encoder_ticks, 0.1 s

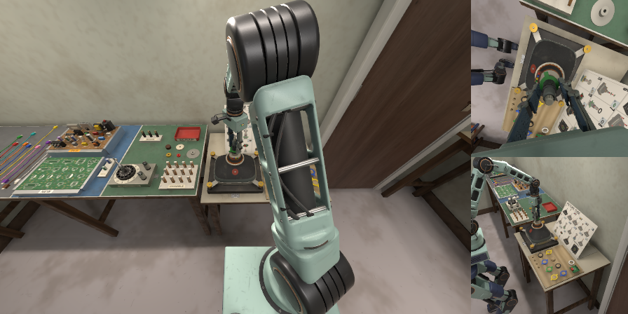R joints -29 31 -18 97 11 54 61, 521 137 228, 0 0 -100, 81 58 0, 45. Torso joints 327. Base. Camera -2 135 752, 66 0 -75, 0 -100 0
1713,2401,1839,3148,2179,2665,2744,45,327,0,0,2048

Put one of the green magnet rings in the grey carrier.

1713,2401,1839,3148,2179,2665,2744,55,327,0,0,2048
